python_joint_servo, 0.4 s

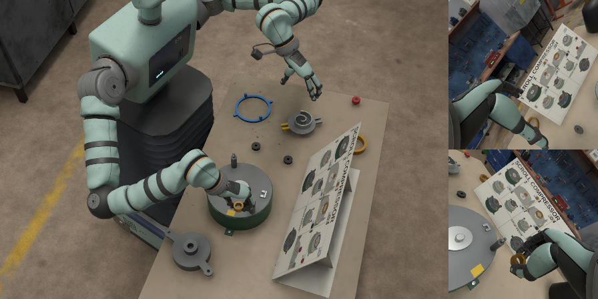R joints 43 51 -10 112 92 -103 41, 535 -240 166, 1 -1 -100, 86 52 0, 19, tips 13 22 104, 19 53 105, 4 54 105. L joints 96 48 -49 111 113 -131 122, 514 74 323, 0 0 -100, -100 0 0, 81, tips 13 10 103, 18 -89 104, 3 -90 105. Torso joints 191. Base. Camera 973 -830 1367, -38 47 -79, 81 59 -4
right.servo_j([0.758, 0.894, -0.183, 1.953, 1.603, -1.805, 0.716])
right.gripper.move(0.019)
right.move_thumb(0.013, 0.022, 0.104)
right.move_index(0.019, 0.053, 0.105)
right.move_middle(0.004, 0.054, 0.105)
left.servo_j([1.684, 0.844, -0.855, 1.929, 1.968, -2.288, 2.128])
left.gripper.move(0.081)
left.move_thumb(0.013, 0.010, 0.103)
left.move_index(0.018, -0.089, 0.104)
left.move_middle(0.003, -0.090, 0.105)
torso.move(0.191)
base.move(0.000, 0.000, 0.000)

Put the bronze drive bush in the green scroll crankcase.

right.servo_j([0.756, 0.864, -0.301, 2.206, 1.580, -1.876, 0.977])
right.gripper.move(0.004)
right.move_thumb(0.015, 0.041, 0.098)
right.move_index(0.017, 0.040, 0.101)
right.move_middle(0.003, 0.050, 0.103)
left.servo_j([1.685, 0.843, -0.855, 1.927, 1.967, -2.288, 2.127])
